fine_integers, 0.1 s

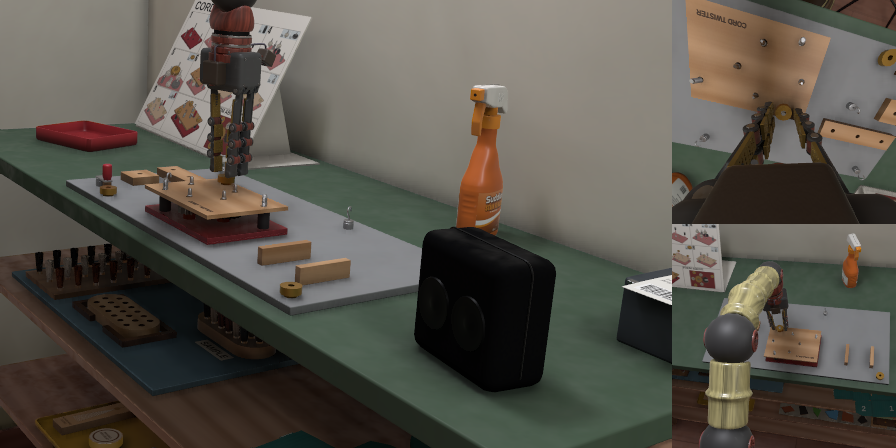R 637 135 96, 0 0 -100, -44 90 0, 32. Base. Camera 68 -1362 435, 44 86 -26, 89 -44 7
63683,13451,9597,7118,-30558,40,3195,0,0,0

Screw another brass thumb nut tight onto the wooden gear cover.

62484,14457,11361,9217,-29978,53,3995,19,1,0
